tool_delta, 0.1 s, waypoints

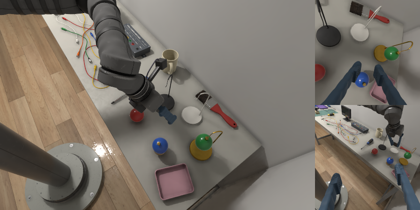R -270 342 -30, 28 54 80, 95 -29 -14, 124. L 56 510 280, 50 87 4, 58 -30 -76, 30. Camera 688, 4 85 53, 100 -5 0

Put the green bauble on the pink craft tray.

R500500500500500500500 L512596561500541555500
